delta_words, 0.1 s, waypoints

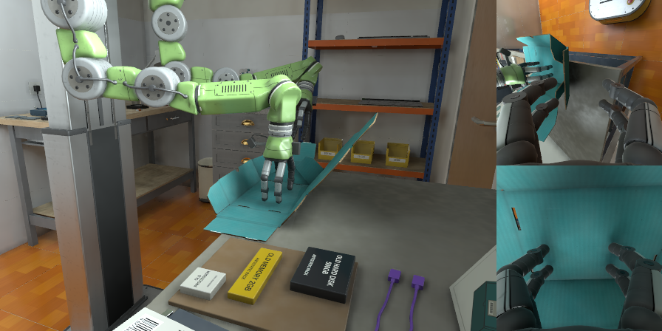R 82 315 889, -1 100 0, 38 0 93, 87, tips 19 -52 147, 18 51 147, -18 51 146, -18 -52 147. L 164 203 1184, -23 78 -58, 28 63 73, 66, tips 19 41 147, 18 -41 147, -18 -41 147, -18 41 147. Base. Camera 1189, 0 27 96, 100 -1 0

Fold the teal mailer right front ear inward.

R left 5 up 34 near 3 tipaway 0 open 1t500500500i500501500m500501500r500500500 L right 7 up 13 near 15 tipaway 6 tipright 2 open 3t500502500i500497500m500497500r500503500 B500500500
